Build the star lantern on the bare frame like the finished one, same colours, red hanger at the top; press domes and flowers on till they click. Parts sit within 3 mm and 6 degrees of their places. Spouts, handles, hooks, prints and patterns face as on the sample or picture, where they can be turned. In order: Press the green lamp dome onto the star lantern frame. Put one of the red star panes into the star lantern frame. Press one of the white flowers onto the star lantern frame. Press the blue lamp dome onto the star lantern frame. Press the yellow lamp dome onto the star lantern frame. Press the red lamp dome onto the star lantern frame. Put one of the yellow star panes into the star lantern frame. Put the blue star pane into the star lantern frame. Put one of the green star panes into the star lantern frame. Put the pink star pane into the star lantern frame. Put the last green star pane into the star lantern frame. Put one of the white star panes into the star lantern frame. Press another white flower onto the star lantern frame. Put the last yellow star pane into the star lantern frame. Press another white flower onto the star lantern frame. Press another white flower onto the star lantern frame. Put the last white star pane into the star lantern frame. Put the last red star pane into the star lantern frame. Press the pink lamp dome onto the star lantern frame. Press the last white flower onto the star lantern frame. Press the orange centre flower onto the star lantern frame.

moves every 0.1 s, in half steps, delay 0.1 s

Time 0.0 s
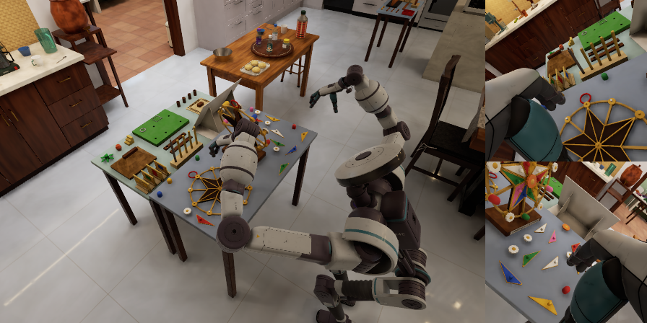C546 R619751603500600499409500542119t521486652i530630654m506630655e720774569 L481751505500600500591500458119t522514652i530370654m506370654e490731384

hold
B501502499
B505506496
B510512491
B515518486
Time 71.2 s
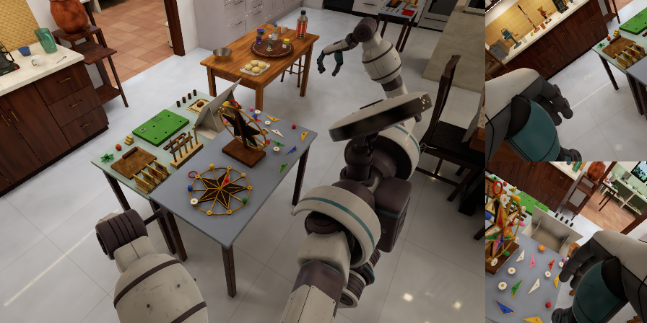C546 R608687588500600499422501562042t521526653i534589655m509589654e695714533 L417689353497600502578504438050t521477653i534407655m509407655e509664250

R486588546502500501500
R485598548
R485600548
R484598546503500503500
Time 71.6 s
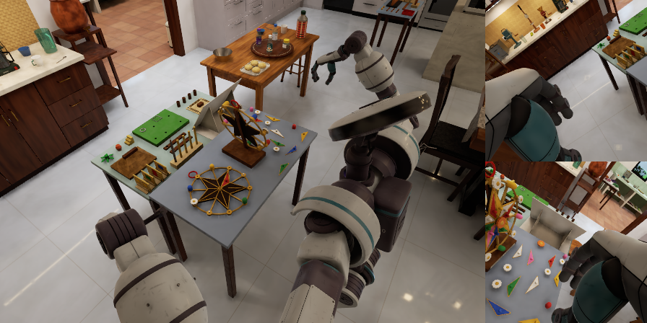C546 R605707598500600499422500562042t521526653i534589655m509589654e694724530 L417688353497600502578504438050t521477653i534407655m509407655e509664250

R484600546
R483600547
R483600549503500503500e497534484
R483600549
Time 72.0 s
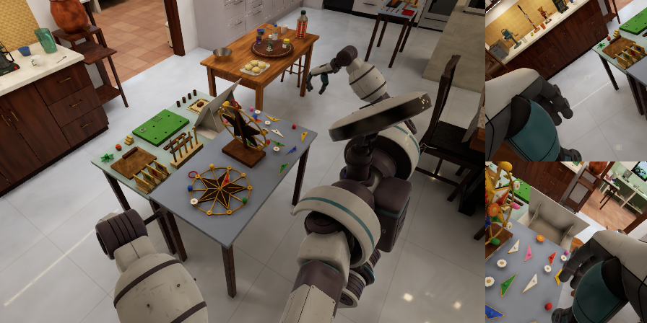C546 R602727608498600500422499562042t521527653i534589655m509589654e693732526 L417688353497600502578504438050t521477653i534407655m509407655e509664250

R485602548
R483600549505502503500
R483600547
R483600547
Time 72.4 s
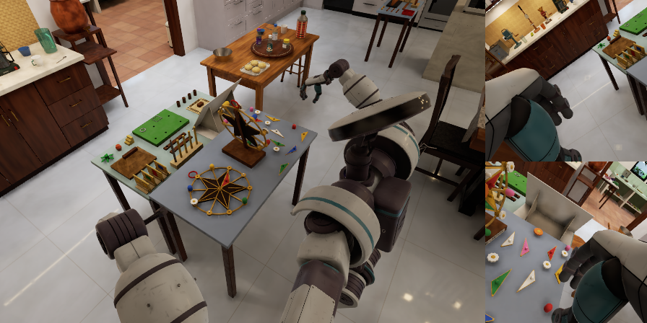C546 R599749617497600501422497563042t521526653i534589655m509589654e691738524 L417688353497600502578504438050t521477653i534407655m509407655e509664250

R483600549
R484600551
R484600551
R483600549
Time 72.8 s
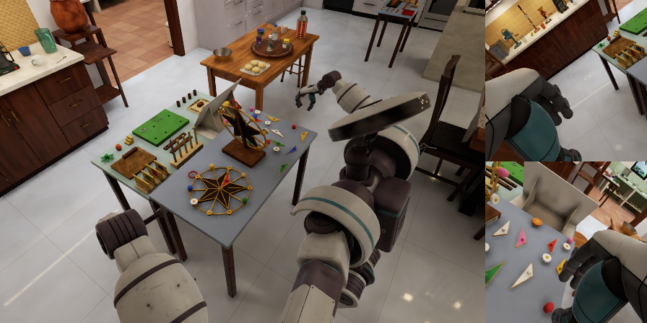C546 R595769627497600502422497563042t521526653i534589655m509589654e685742525 L417688353497600502578504438050t521477653i534407655m509407655e509664250

R484600551
R482598551
R482600551
R484598551
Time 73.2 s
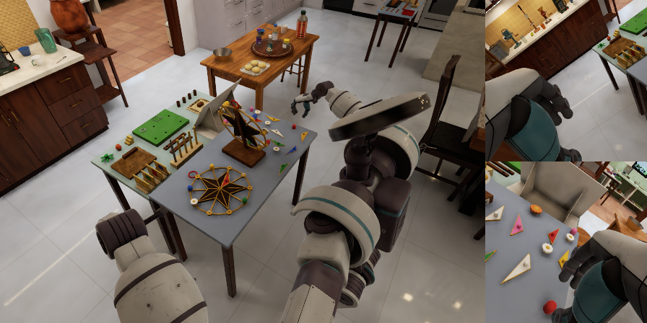C546 R592790637497600501422497563042t521526653i534589655m509589654e675748528 L417688353497600502578504438050t521477653i534407655m509407655e509664250

R485594548
R487576539
R491554526
R496526514
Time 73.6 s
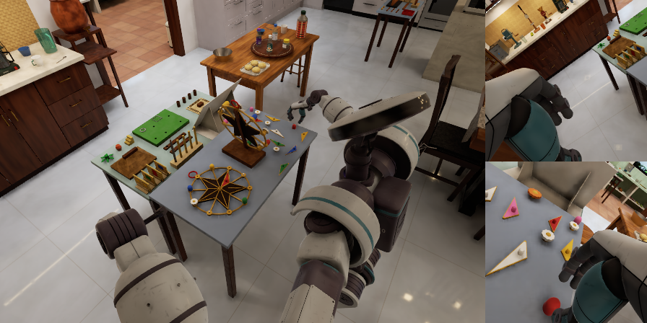C546 R589807645497600502422497563042t521526653i534589655m509589654e664752530 L417688353497600502578504438050t521477653i534407655m509407655e509664250

hold
R500498500
hold
R500504500
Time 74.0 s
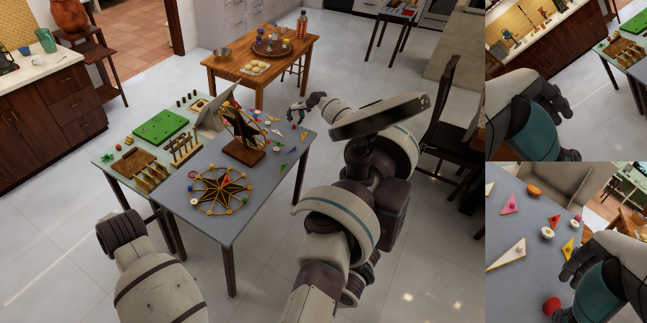C546 R589808645497600502422496563042t521526653i534589655m509589654e664752530 L417688353497600502578504438050t521477653i534407655m509407655e509664250

R502516499
R503530497
R503538497
R501536498
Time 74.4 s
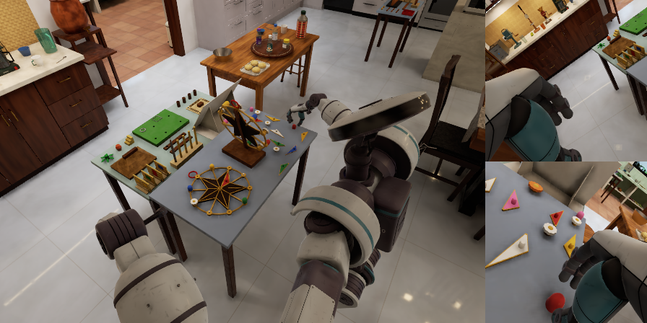C546 R589813645497600502422496563042t521526653i534589655m509589654e663754529 L417688353497600502578504438050t521477653i534407655m509407655e509664250

R500530500
R500522500
R498510501
R500504500
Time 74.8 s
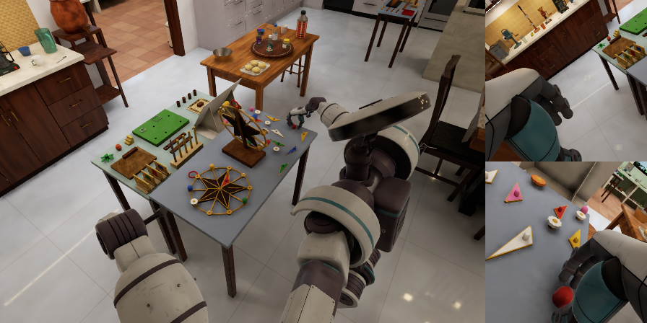C546 R589818644497600502422496563042t521526653i534589655m509589654e662756528 L417688353497600502578504438050t521477653i534407655m509407655e509664250

hold
Rt500501500i500499500m500498500
Rt500504500i500495500m500495500
hold
Rt500504500i500495500m500495500
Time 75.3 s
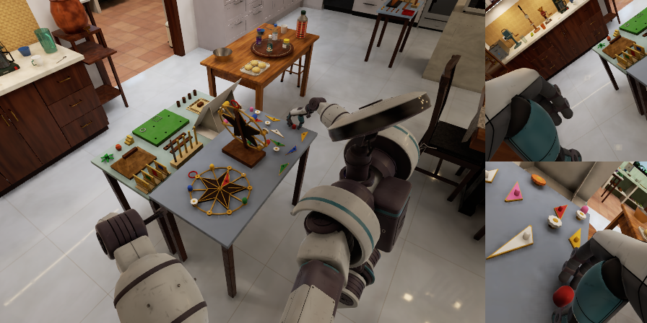C546 R589818644497600502422496563037t521529653i534586655m509586655e662756528 L417688353497600502578504438050t521477653i534407655m509407655e509664250

Rt500503500i500495500m500495500
Rt500503500i500495500m500495500
Rt500503500i500495500m500495500
Rt500503500i500495500m500495500
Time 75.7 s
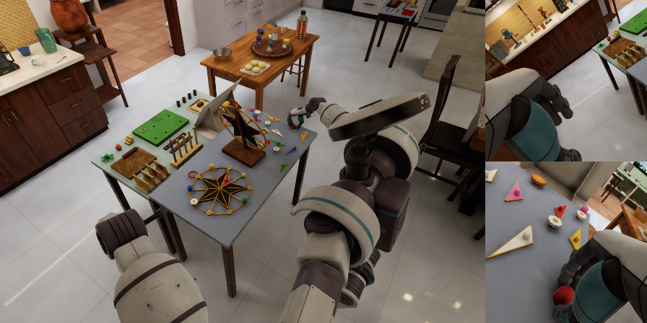C546 R589818644497600502422496563027t522533653i534580655m509580655e662756528 L417688353497600502578504438050t521477653i534407655m509407655e509664250

Rt500504500i500495500m500495500
Rt500504500i500495500m500495500
Rt500504499i500498499m500498499
Rt501515496i499494498m500494497
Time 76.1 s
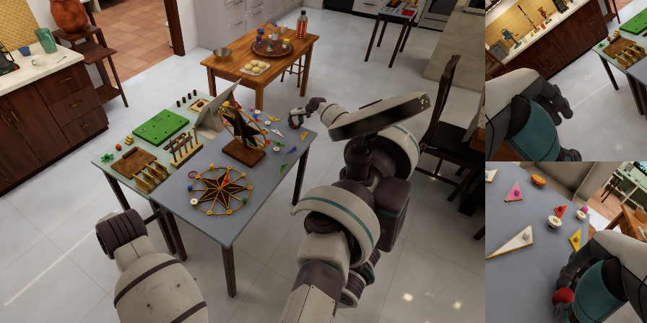C546 R589818644497600502422496563021t522534653i534575655m509575655e662756528 L417688353497600502578504438050t521477653i534407655m509407655e509664250

Rt502525492i498489496m499490494
Rt503527491i498487495m499488494
Rt503527491i497486495m499487494
Rm500487495
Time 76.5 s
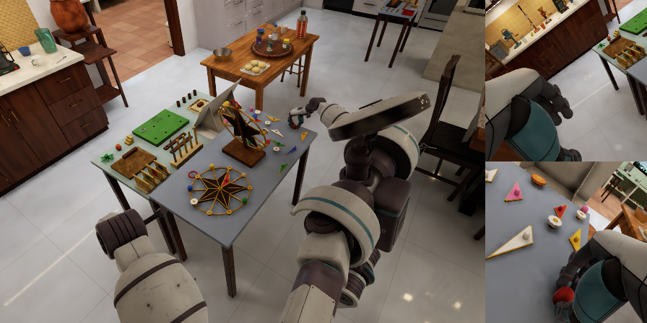C546 R589818644497600502422496563017t521537652i534575654m508574654e662756528 L417688353497600502578504438050t521477653i534407655m509407655e509664250

hold
hold
hold
R499484498
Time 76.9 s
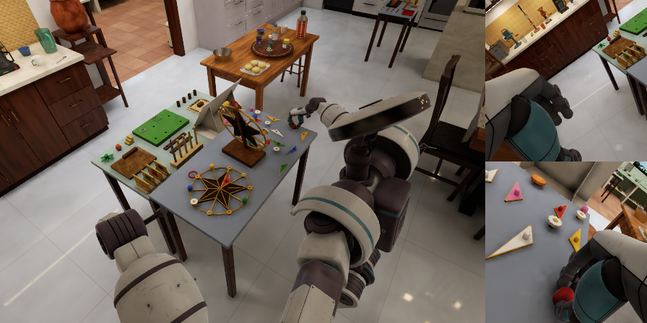C546 R589818644497600502422496563017t521537653i533575654m509574654e662756528 L417688353497600502578504438050t521477653i534407655m509407655e509664250

R498468492
R496448474498498501500
R495440447498496501500
R489436422500492500500
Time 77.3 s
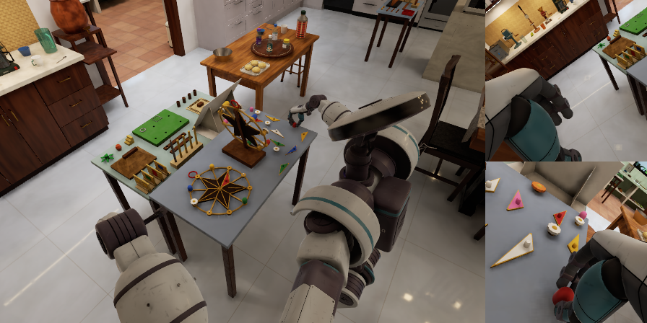C546 R589809639497600502422496562017t521537653i533575654m509574654e668754527 L417688353497600502578504438050t521477653i534407655m509407655e509664250

R484442405500492500500e566504462
R481452395498492501500
R480460391498490501500
R480464391498490501500
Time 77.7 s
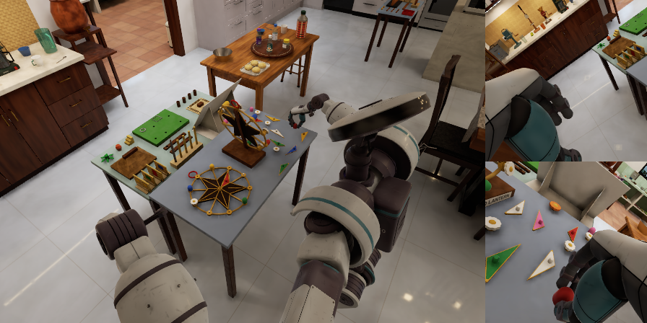C546 R585798619497600503418496557017t521537653i533575654m509574654e681755519 L417688353497600502578504438050t521477653i534407655m509407655e509664250

R479472387498490501500
R479482385498490501500
R477488386499490502500
R475494386499492502500
